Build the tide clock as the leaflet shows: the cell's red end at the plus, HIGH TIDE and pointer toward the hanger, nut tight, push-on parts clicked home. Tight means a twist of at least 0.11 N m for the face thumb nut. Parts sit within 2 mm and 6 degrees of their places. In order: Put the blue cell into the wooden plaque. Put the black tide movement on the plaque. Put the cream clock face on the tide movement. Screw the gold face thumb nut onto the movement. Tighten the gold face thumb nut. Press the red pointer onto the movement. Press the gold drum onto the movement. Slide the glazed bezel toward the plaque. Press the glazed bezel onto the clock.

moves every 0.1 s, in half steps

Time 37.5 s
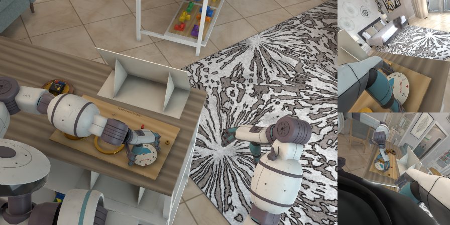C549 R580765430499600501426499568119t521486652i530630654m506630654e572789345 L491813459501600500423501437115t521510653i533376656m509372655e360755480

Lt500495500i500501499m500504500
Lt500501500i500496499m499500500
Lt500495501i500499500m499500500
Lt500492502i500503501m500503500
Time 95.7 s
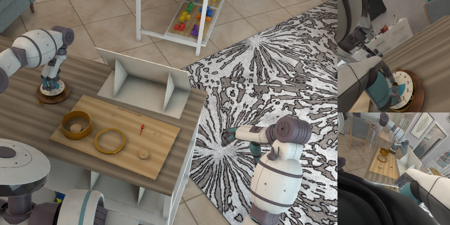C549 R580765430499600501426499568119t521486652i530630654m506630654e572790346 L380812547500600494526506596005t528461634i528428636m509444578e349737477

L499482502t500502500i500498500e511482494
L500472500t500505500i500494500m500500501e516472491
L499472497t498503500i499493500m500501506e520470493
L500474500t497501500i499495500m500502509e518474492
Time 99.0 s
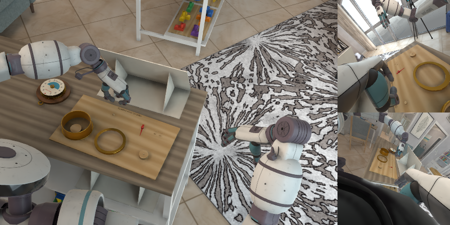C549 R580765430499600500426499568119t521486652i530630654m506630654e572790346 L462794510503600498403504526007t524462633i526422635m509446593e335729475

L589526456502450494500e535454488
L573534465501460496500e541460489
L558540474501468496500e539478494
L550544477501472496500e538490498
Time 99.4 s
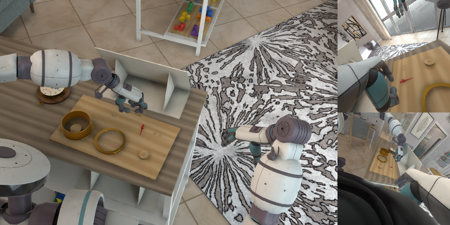C549 R580765430499600501426499568119t521486652i530630654m506630654e572790346 L478799503505600499400504496007t524462633i526422635m509446593e344721473

L546548477501474496500e533504503
L541550480503478499500e535508503
L535546484503482499500e530516506
L526538489503486499500e519518506
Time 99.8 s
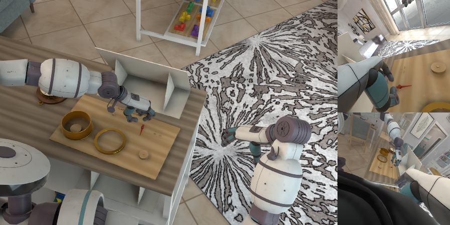C549 R580765430499600500426499568119t521486652i530630654m506630654e572790346 L486809499505600500402505480007t524462633i526422635m509446593e351723473

L514522493
hold
hold
hold
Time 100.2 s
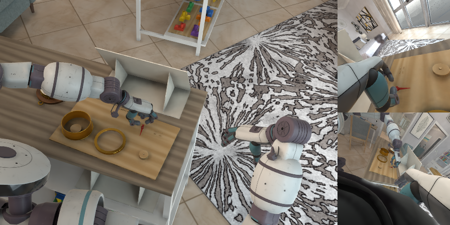C549 R580765431499600501426499568119t521486652i530630654m506630654e572790346 L488812498505600501403506477007t524462633i526422635m509446593e352725474

hold
L502514501
L502526501
L502532501
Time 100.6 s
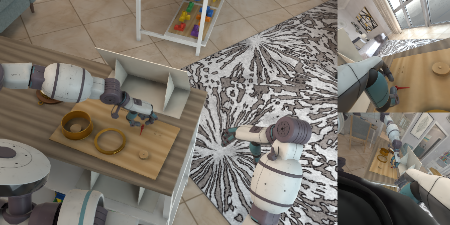C549 R580765430499600501426499568119t521486652i530630654m506630654e572790346 L488813498506600501403506477007t524462633i526422635m509446593e353726474

L499526502
L500516500
hold
hold
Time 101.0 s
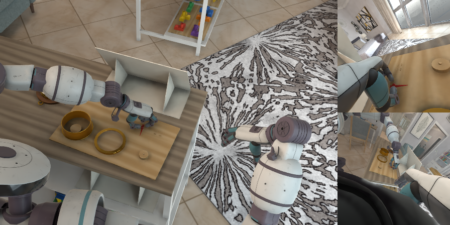C549 R580765430499600501426499568119t521486652i530630654m506630654e572790346 L488818498506600501403506477007t524462633i526422635m509446593e353728475

Lt500498500i500501500
Lt500494500i500504501
hold
Li500505500
Lt500497500i501506500
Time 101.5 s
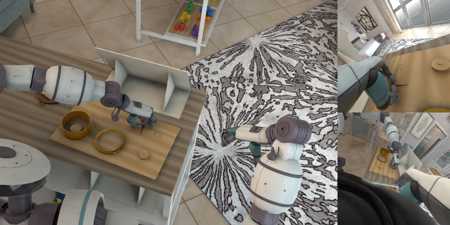C549 R580765430499600501426499568119t521486652i530630654m506630654e572790346 L488818498506600501403506477000t524456633i527426636m509446593e353728475

hold
Lt500497500i501505500
Lt500500499i500502499
Lt501496497i501505497m500500497
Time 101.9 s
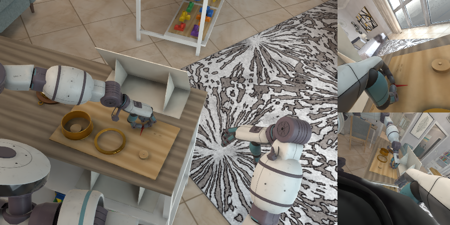C549 R580765430499600501426499568119t521486652i530630654m506630654e572790346 L488817498506600501403506477000t524455634i527429637m509446593e353728475

Lt501493495i501507495m500501496
hold
L500494500t501491496i502509496m500500496
L500488500m500500496
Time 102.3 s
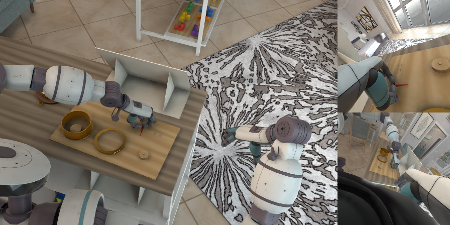C549 R580765430499600501426499568119t521486652i530630654m506630654e572790346 L488817498506600501403506477000t524456633i527430636m509447589e353728475

L500478500t500493497i501506497m500500496e500486496
L500474500t500496498i500504497m500500496e498484495
L500470500m500500496e499490497
L500472500m500500496e496494499
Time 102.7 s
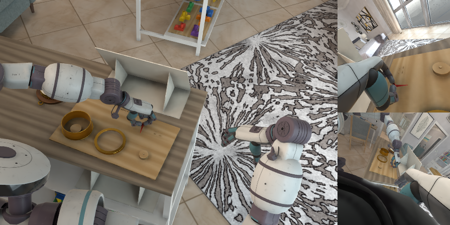C549 R580765430499600501426499568119t521486652i530630654m506630654e572790346 L488812498506600501403506477000t524456633i527430636m509446583e353725474

L500482500i501504498m500499497e501494498
Le503496499
hold
L500500500
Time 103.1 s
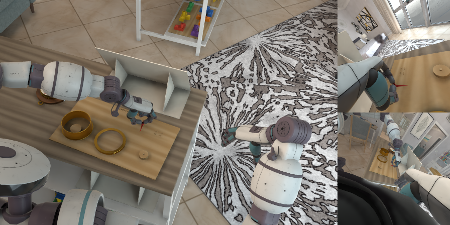C549 R580765430499600501426499568119t521486652i530630654m506630654e572790346 L488810498506600501403506477000t524456633i527429636m509445580e352724474

hold
L492494503
L482482508499502502500
L463468517499504502500
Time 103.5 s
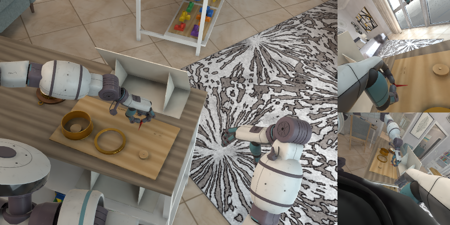C549 R580765430499600501426499568119t521486652i530630654m506630654e572790346 L486808499505600501403505478000t524456633i527429636m509445580e351724474

L441456528498506499500e437506501
L417456540498506499500t501495498i501505498m500499499
L401460548500508500500t501494498
L390474555500508500500t501494497i501506497e398534498
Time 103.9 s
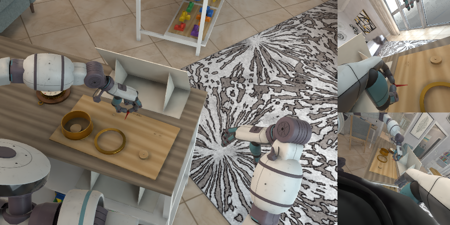C549 R580765430499600501426499568119t521486652i530630654m506630654e572790346 L469800507506600501402506483000t524456633i527429636m509444580e335727474

L384488557498508499500t501493497i501507496m500500499e401538495
L383496556498510499500t501492496i501508495e406544492
L383502556499510502500t501491496i501509495e409550489
L383500556499510502500e419544487
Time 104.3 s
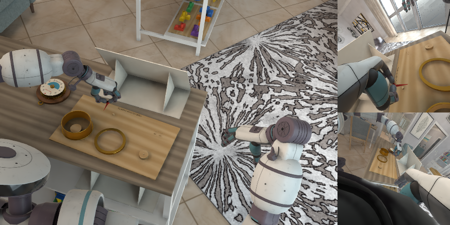C549 R580765430499600501426499568119t521486652i530630654m506630654e572790346 L445799518506600501401506489000t524456634i527430636m509445579e315735472

L383502556499508502500e428542486
L383500556497508501500e433538484
L383504556497510501500e438536482
L383500556500510500500e447530483
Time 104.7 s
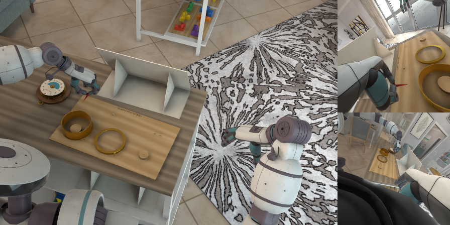C549 R580765430499600501426499568119t521486652i530630654m506630654e572790346 L422799529506600500400506495000t524456634i527430636m509445579e301743469

L383502556500510500500e453526483
L384500557499508502500
L385502555499508502500
L396506551499508502500e474522490
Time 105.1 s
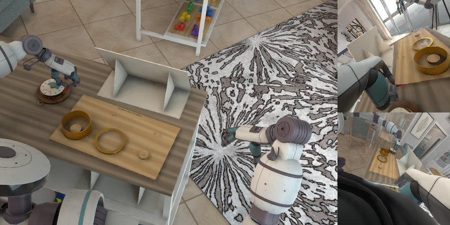C549 R580765430499600501426499568119t521486652i530630654m506630654e572790346 L398799540507600500400507501000t524456634i527430636m509445579e292749465

L409512545499508502500e480516490
L427516537499506502500e491512496
L437520533499504502500e493516497
L446522528499504502500t501492496i502508496e494518498
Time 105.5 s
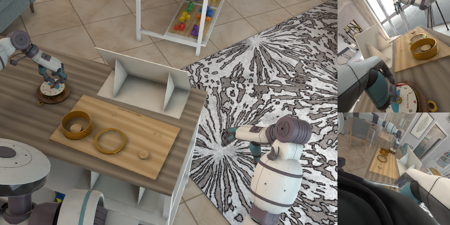C549 R580765430499600501426499568119t521486652i530630654m506630654e572790346 L383802547507600499400507505000t524456634i527430636m509445579e288753464

L455524521499504502500t500495497i501506497e496512499
L471516514t500496498i501504498
L486506507
hold
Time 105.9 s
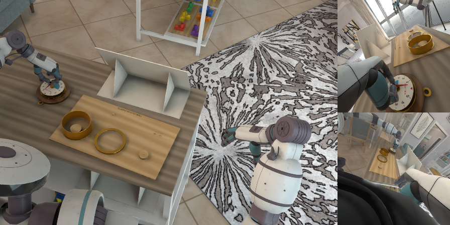C549 R580765430499600501426499568119t521486652i530630654m506630654e572790346 L378805550506600499400506507000t524456634i527430636m509445579e288755464

L500500500502500501500m500500501
hold
L500500500
hold
L502504501
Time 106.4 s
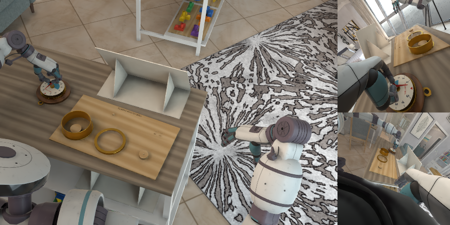C549 R580765430499600501426499568119t521486652i530630654m506630654e572790346 L378805550506600500400506507000t524456634i527430636m509445580e288755463

L501506503
hold
L499502502
hold
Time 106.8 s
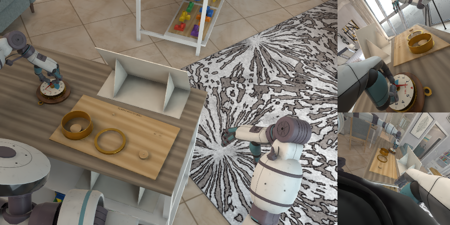C549 R580765430499600501426499568119t521486652i530630654m506630654e572790346 L378806550506600500400506507000t524456634i527430636m509445580e288755464

hold
hold
L500506500
L501512498
hold
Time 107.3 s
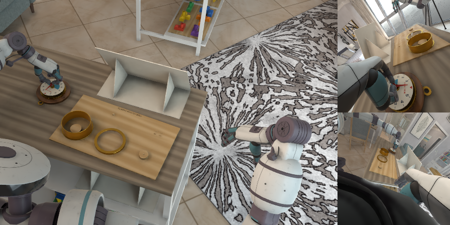C549 R580765430499600501426499568119t521486652i530630654m506630654e572790346 L378807550506600500400506507000t524456634i527430636m509445580e288756464

L500504500
hold
hold
L500508500
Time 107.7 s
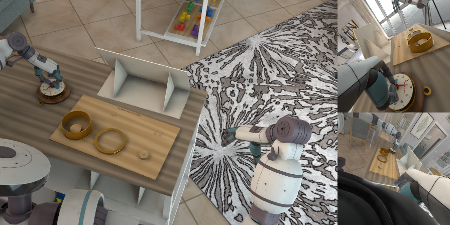C549 R580765430499600501426499568119t521486652i530630654m506630654e572790346 L378808550506600500400506507000t524456634i527430636m509445580e288756464

L500516500t501495498i501505498m500500499
L500520500
L500522500i501506497
Lt501494498
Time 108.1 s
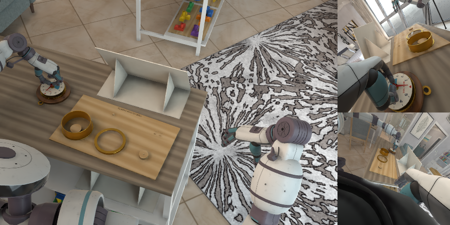C549 R580765430499600501426499568119t521486652i530630654m506630654e572790346 L378809550506600500400506507000t524456633i527429635m509445579e288757464

Lt501493497i501507496
L498510499t501492497i501508496
L498502499t501491497i501509496
L500500500t501490496i502510495
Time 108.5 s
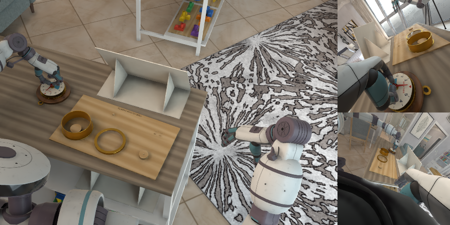C549 R580765430499600501426499568119t521486652i530630654m506630654e572790346 L378809550506600500400506507000t524456633i527429635m509445579e288757464

L500500500
hold
Lt501491497i502509496
Lt501494498i501506497
Lt500497499i500503499
Lt500500499i500500499
Lt500501500
Li500499500
Lt500502500i500498500
Lt500503500
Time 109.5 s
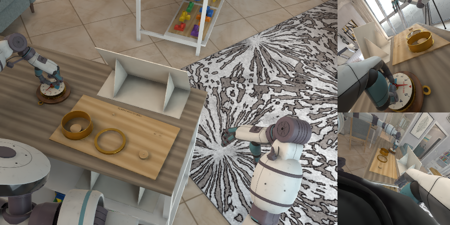C549 R580765430499600501426499568119t521486652i530630654m506630654e572790346 L378809550506600500400506507000t524456633i527429635m509445579e288757464

Lt500506500i499494500m500500501
Lt500504500m500501506
Lm500500507
Lm500500507
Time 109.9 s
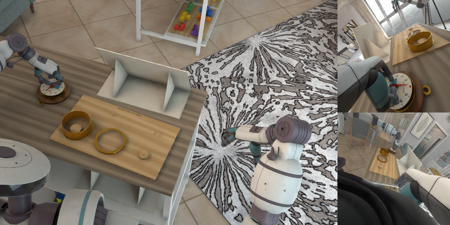C549 R580765430499600501426499568119t521486652i530630654m506630654e572790346 L378809550506600500400506507007t524461633i526423635m509445584e288757464

Lm500500507
Lm500500506
L500492500m500500505
L500482500e502486501
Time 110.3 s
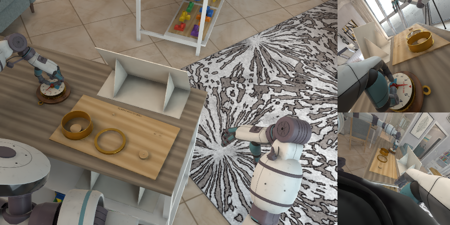C549 R580765430499600501426499568119t521486652i530630654m506630654e572790346 L378809550506600500400506507007t524462633i526422635m509445591e288757464

L500470500e501480498
L500464500e504482501
L500470500e504486501
L500484500
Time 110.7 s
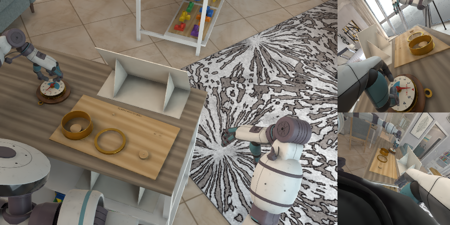C549 R580765430499600501426499568119t521486652i530630654m506630654e572790346 L378802550506600500400506507007t524462633i526422635m509445592e288754464

hold
hold
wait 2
Lt500501502i500496501m500500501
Lt500516513i498478507m499495515
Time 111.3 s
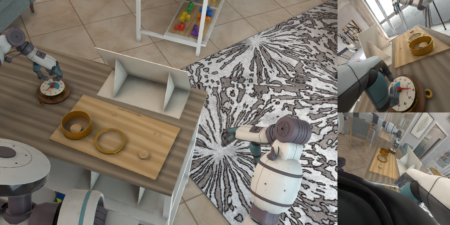C549 R580765430499600501426499568119t521486652i530630654m506630654e572790346 L378802550506600500400506507008t524462633i526422636m509445593e288753463

Lt500546517i499451507m497467540
Lt498567505i503433498m497428543
Lt495562489i505444490m498406524
Lt495539482i505465487m500426500
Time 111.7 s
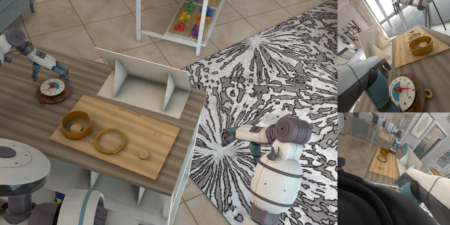C549 R580765430499600501426499568119t521486652i530630654m506630654e572790346 L378802550506600500400506507119t522526646i527355639m505380641e288753463

Lt500518486
Lm500486493
Lt502504496m500495498
hold
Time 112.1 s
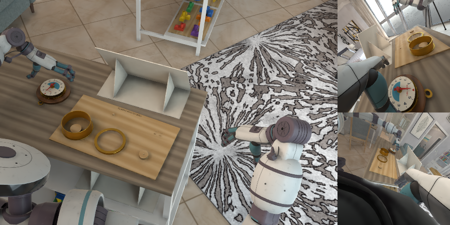C549 R580765430499600501426499568119t521486652i530630654m506630654e572790346 L378802550506600500400506507119t521543632i530341631m506341632e288753463

L504494495t500493507i500504504m500503504
L511486483500498500500t500488510i500507507m500507507
L523474464500492500500i500510509m500510509
L536464443500488500500t500491505i500511509m500511509
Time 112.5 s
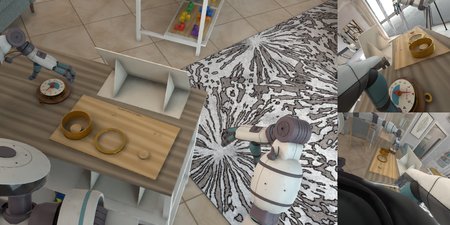C549 R580765431499600500426499568119t521486652i530630654m506630654e572790346 L380799547506600500400506505119t521535639i530347637m506346638e286752462

L550462423499482502500t500491505i500511509m500511509e464462471
Re500500500 L561466408499476502500t500493505m500510508e464452466
L569480398499470502500i500505504m500505504e470448468
L570490395499466502500t500497501i500504502m500504502e474446468
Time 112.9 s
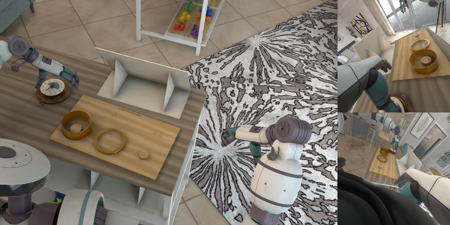C549 R580765430499600501426499568119t521486652i530630654m506630654e572790346 L392793530504600500401504489119t521525645i530357646m506358648e280743456

L570498395499466504500t500503499m500501500e488444476
L568502396499468504500t500504497i500506502m500504501e499438480
L564506405499472502500i500501501m500501501e510440487
L554512420498476499500t500499500e514454493
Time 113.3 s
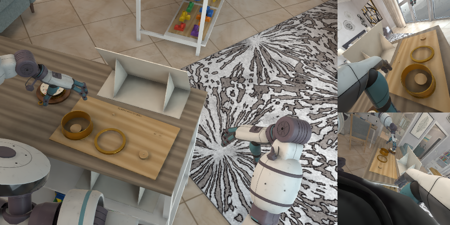C549 R580765430499600501426499568119t521486652i530630654m506630654e572790346 L406793509500600501406501466119t522528643i530362648m506361649e279730452

L544518434498482499500t500496502i500497499m500499500e516466498
L538522444498486499500t500492504i500503501m500502501e516476502
L533522451500490500500t500499501i500499500m500499500e513500510
L527520459500492500500t500499500i500502501m500501500e507520514
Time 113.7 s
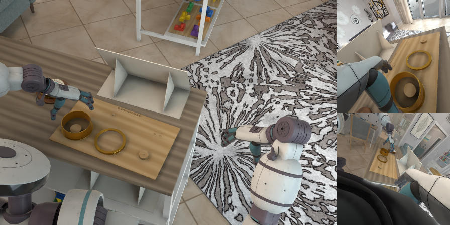C549 R580765430499600501426499568119t521486652i530630654m506630654e572790346 L414797497500600500410500456119t521522646i530362648m506361649e282725452

L518514473t500501499i500498499m500499499e506518511
L509508489e505502504
Lt500501500e502498501
L500500500
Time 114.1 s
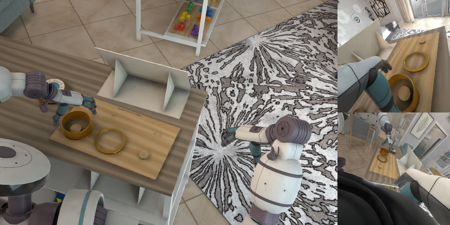C549 R580765430499600501426499568119t521486652i530630654m506630654e572790346 L416799493500600500411500454119t521523646i530360647m506360648e283727454

hold
L500502500
L499512502
L499524502
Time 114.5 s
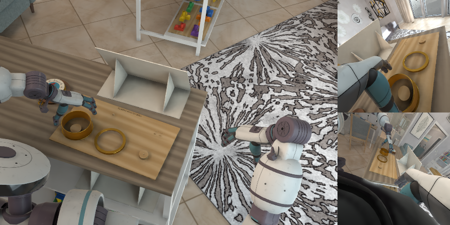C549 R580765430499600501426499568119t521486652i530630654m506630654e572790346 L416800494500600500411500455119t521524646i530360647m506360648e283728454

L499530502
L499530502
L499528502
L500528500
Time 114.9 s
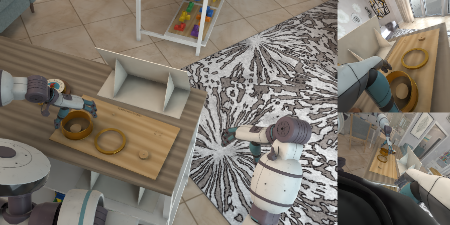C549 R580765430499600501426499568119t521486652i530630654m506630654e572790346 L416806494500600500411500454119t521524646i530360647m506360648e283731455

L501528498e502510505
L500526500e503504503
L500516500
hold
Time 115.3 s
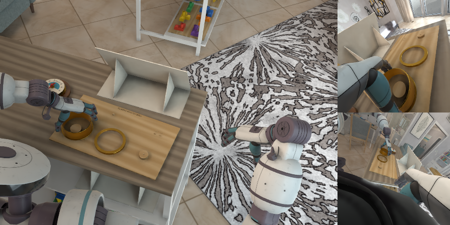C549 R580765430499600501426499568119t521486652i530630654m506630654e572790346 L416810494500600500411500455119t521524646i530360647m506360648e284732456

hold
Lt500498501i500501501m500501501
Lt500495503i500505503m500505503
Lt500492505i500508505m500508505
Lt500490506i500510506m500510505
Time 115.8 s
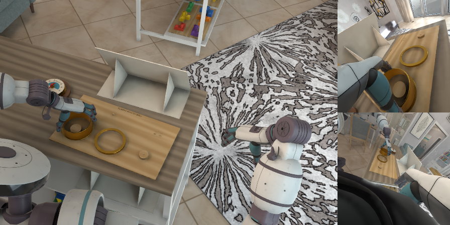C549 R580765430499600501426499568119t521486652i530630654m506630654e572790346 L416810494500600500411500455119t521519649i530365651m506366652e284732456

Lt500490505i500511505m500511504
Lt500500499i500502500m500511501
Lm500511500
Lt500488504i500508503m500499500
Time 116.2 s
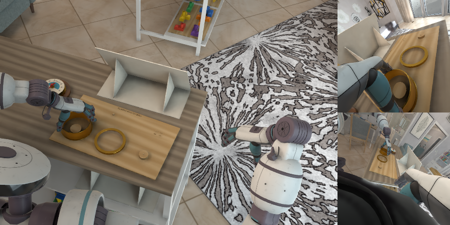C549 R580765430499600501426499568119t521486652i530630654m506630654e572790346 L417810494501600500411501455119t521521648i530367652m506377654e284732456

Lt500475508i500514505m500500501
Lt500463508i500520505m500504501
Lt501460508i499521505m500508501
L501500503t501462507
